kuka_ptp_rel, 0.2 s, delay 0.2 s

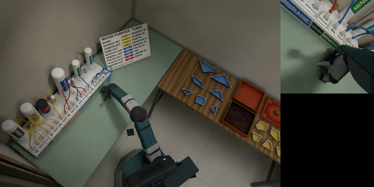R joints 1 38 88 27 -13, 677 -7 0, -17 -13 -98, 97 16 -19, 16, tips 17 25 106, 17 69 107, 6 44 74. Torso joints 480. Base. Camera -12 351 1580, 32 -33 -89, -56 -82 11

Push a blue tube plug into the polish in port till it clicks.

GRIP(7.6)
SET_thumb({thumb_x 1.0, thumb_y 0.2, thumb_z 0.1})
SET_index({index_x 1.2, index_y -3.6, index_z -0.6})
